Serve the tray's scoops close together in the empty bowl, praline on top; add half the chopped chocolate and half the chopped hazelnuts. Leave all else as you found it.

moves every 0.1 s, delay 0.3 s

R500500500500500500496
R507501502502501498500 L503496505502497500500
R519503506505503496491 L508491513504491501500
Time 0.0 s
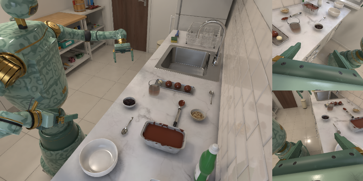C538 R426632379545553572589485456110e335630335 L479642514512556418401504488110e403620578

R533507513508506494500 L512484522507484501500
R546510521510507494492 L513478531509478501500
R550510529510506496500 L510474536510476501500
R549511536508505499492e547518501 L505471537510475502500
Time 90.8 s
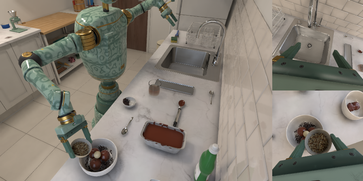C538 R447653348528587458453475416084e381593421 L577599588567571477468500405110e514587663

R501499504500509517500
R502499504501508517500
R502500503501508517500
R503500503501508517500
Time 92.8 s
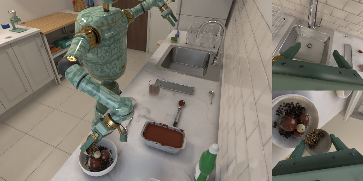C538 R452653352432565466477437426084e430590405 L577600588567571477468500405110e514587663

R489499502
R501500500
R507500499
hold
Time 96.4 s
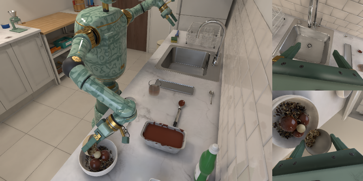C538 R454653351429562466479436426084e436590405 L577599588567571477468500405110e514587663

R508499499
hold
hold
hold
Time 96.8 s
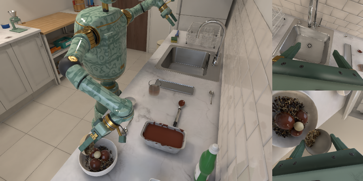C538 R451652352429562466479436426084e433590405 L576599588567571477468500405110e514587663

hold
hold
hold
hold
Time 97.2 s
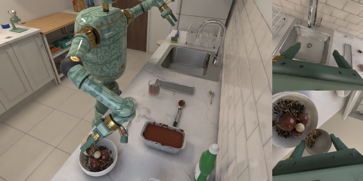C538 R452652351429562466479436426084e434590405 L577599588567571477468500405110e514587663

hold
R499500500500500496500
R498501501499500492500
R496502501498500487500
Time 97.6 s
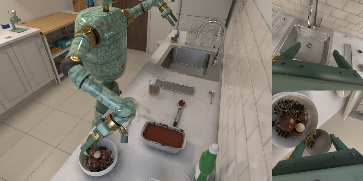C538 R452652351429562466479436426084e434590405 L577599588567571477468500405110e514587663

R494501501497500483500
R494500501497499481500
R495500501497499481500
R496500500497498482500
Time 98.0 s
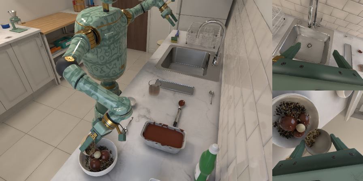C538 R451653352437569465472438427084e427590405 L577599588567571477468500405110e514587663

R496499499497495483500
R496499498498493483500
R497498498499493483500
R500498499499493483500
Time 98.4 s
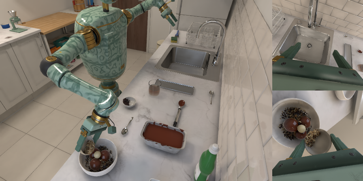C538 R449653352459582461457444429084e410591407 L577599588567571477468500405110e514587663

R506496502499493484500
R519492508500493487500
R533488515501494490500
R544485520501496492500
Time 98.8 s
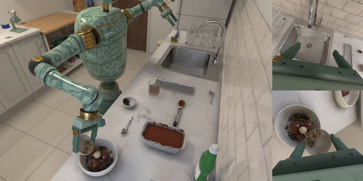C538 R448653351485588456452455425084e395594413 L577599588567571477468500405110e514587663

R549484522501497493500
R550487523501497493500
R551490524501496493500
R551495525501496493500
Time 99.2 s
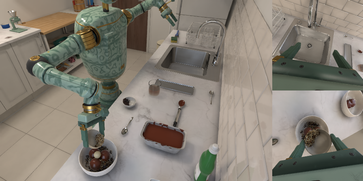C538 R461648357504590456451463421084e394594413 L577599588567571477468500405110e514587663

R550499526502497493500
R551502526502497493500
R551503526501496493500e533491492
R551504526501496493500e535490494
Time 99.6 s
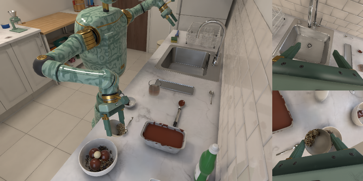C538 R483644367515589458452469418084e405591409 L577599588567571477468500405110e514587663

R550503525501497493500
R550504525501497493500
R551504526501496493500
R551503526501496493500
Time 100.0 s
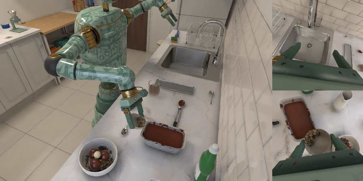C538 R506646378526588461453476415084e420588405 L577599588567571477468500405110e513587663

R551503526501497493500
R551504525501497493500e539502506
R551504525501497493500e541503509
R551505524501496492500e539506511
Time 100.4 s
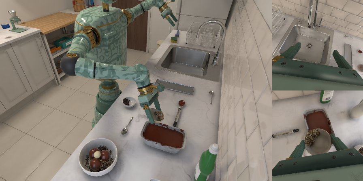C538 R528648390537586464455482412084e436587405 L577599588567571477468500405110e514587663

R551507523501496492500
R550511521501496492500
R551513520500496492500
R551515519500496491500
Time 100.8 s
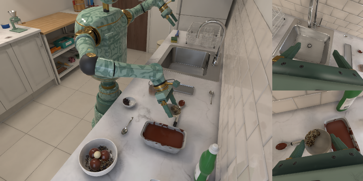C538 R551650401547582468458488410084e454589409 L577599588567571477468500405110e514587663

R550516518501496491500
R545518516501496492500
R539521514500497493500
R526525509500498495500
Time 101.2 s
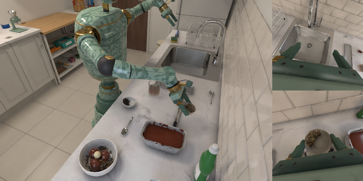C538 R573657410557577472462495408084e471596417 L577599588567571477468500405110e514587663

R513526503499499497500
R504524499
R500520498
R499513498
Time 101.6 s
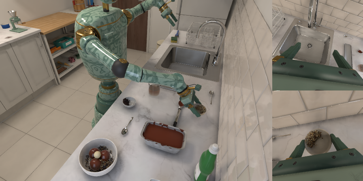C538 R589666417566572476466500406084e483606429 L577600589567571477468500405110e514587663

R499507499500500499520
R499503499
hold
hold
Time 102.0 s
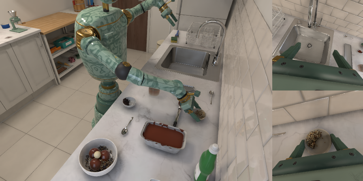C538 R591675417567571476466500406084e485612433 L577599588567571477468500405110e514587663

hold
hold
hold
hold
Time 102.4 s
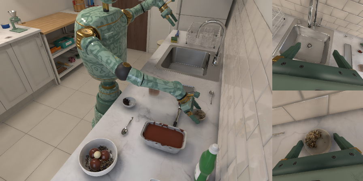C538 R591676417567570476466500406104e485613434 L577599588567571477468500405110e514587663

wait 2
R497493500
R494485502
R490476503500500501500
R487471505
R483467507e485476479
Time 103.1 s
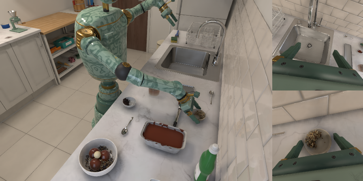C538 R590675417567570476467500406104e485612433 L577599589567571477468500405110e514587663

R479468509501500500503
R472469511
R466471514
R463471516500500501500
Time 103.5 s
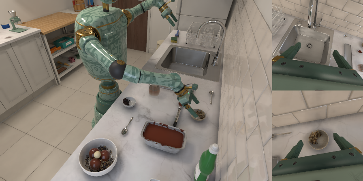C538 R585663419567571476466499406104e479604424 L577599588567571477468500405110e514587663

R462471516500500501503
R462472516
R464473516e474481488
R471478512
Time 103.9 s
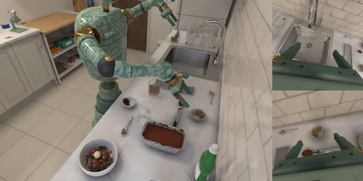C538 R571650425567571476466500406107e467595415 L577599588567571477468500405110e514587663

R480485509
R490493505
hold
hold
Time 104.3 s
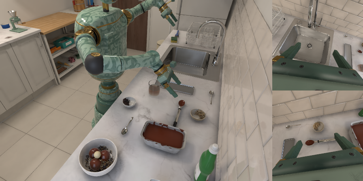C538 R556639431567570476466500406110e456588410 L577599589567571477468500405110e514587663

R500499500
hold
hold
hold
